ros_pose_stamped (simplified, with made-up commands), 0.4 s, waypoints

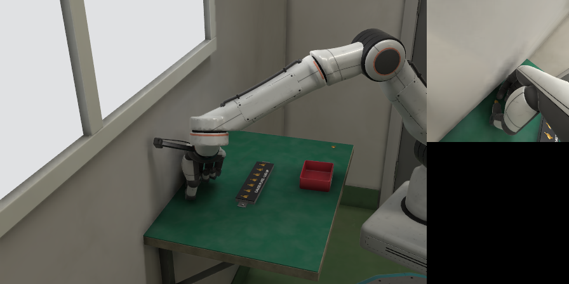R 567 425 -3, 13 11 -98, 65 -76 0, 3, tips 24 49 154, 25 85 157, 9 62 105, -14 57 94, -30 56 85. Camera -288 1255 767, 60 -65 -46, -75 -66 -4
pose: {position: {x: 0.5666, y: 0.4252, z: -0.0028}, orientation: {x: -0.933, y: -0.348, z: -0.081, w: 0.031}}
gripper: {position: 0.0032}
thumb: {thumb_x: 0.0242, thumb_y: 0.0486, thumb_z: 0.1544}
index: {index_x: 0.0253, index_y: 0.0847, index_z: 0.1565}
middle: {middle_x: 0.0093, middle_y: 0.0615, middle_z: 0.1053}
ring: {ring_x: -0.0138, ring_y: 0.0573, ring_z: 0.0940}
little: {little_x: -0.0300, little_y: 0.0555, little_z: 0.0848}

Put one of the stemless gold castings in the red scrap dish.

pose: {position: {x: 0.5653, y: 0.4248, z: -0.0049}, orientation: {x: -0.933, y: -0.348, z: -0.081, w: 0.031}}
gripper: {position: 0.0000}
thumb: {thumb_x: 0.0246, thumb_y: 0.0529, thumb_z: 0.1542}
index: {index_x: 0.0264, index_y: 0.0795, index_z: 0.1564}
middle: {middle_x: 0.0092, middle_y: 0.0614, middle_z: 0.1050}
ring: {ring_x: -0.0139, ring_y: 0.0575, ring_z: 0.0935}
little: {little_x: -0.0301, little_y: 0.0555, little_z: 0.0846}
